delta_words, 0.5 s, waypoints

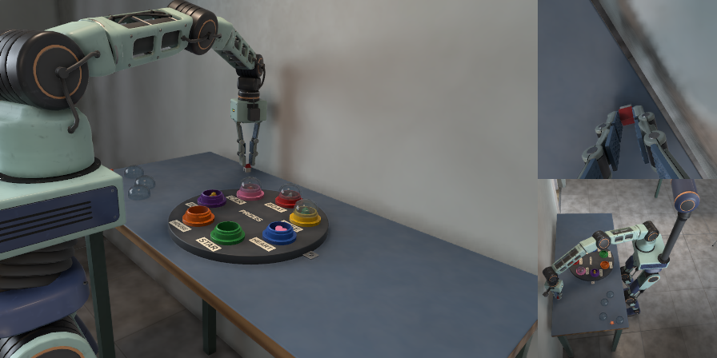R -53 371 1249, 0 100 0, 91 0 43, 18. Base. Camera 412, 1 33 94, 100 -4 0

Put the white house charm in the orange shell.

R left 38 up 47 near 178 ccw 7 close 7 B500500500
